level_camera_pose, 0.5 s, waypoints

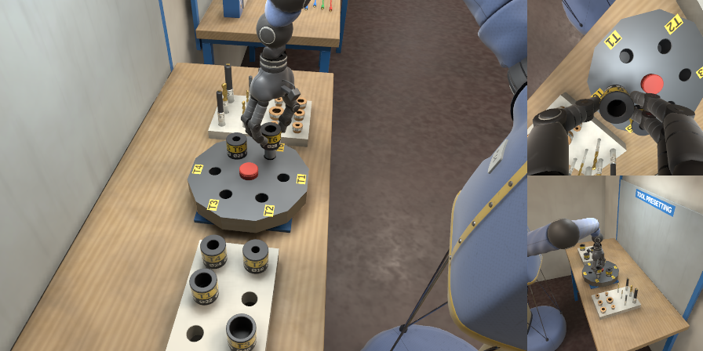R 18 650 836, -2 100 -2, -82 -2 -58, 44, tips 0 -33 176, 15 33 178, -15 33 178. Base. Camera 805, 0 70 72, 100 0 0
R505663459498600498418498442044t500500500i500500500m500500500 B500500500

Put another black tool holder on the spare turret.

R505668459498600498418497442029t500524492i500480495m500481495
